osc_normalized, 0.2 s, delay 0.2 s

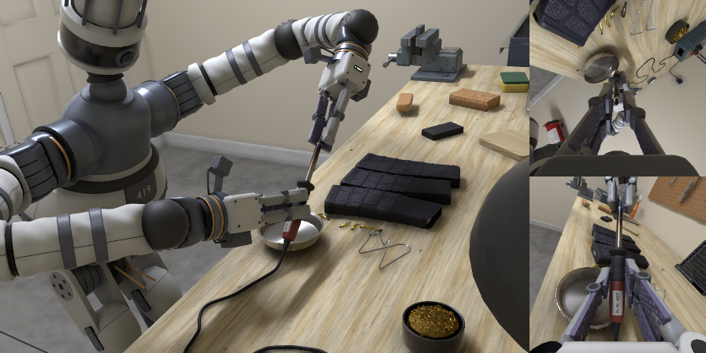R 475 -64 80, 35 90 -26, 89 -23 40, 20. L 482 55 151, 4 -79 -61, 78 -36 51, 14. Camera 853 -731 499, -48 76 -43, 86 50 -9

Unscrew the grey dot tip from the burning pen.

[0.005, 0.002, -0.001, -0.001, 0.051, 0.036, 1.00, 0.006, -0.012, 0.011, 0.017, -0.516, -0.397, 0.77]
